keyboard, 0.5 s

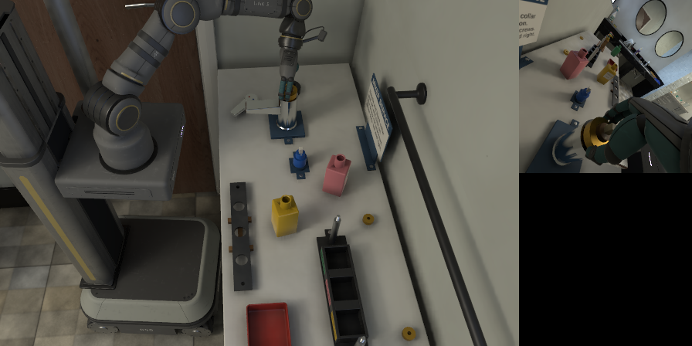R 78 867 930, 0 100 0, -26 0 -96, 41, tips 13 12 105, 17 66 105, 2 64 106. Base. Camera 1007, 0 80 60, 100 0 0

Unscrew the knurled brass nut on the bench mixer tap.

> q55 x15
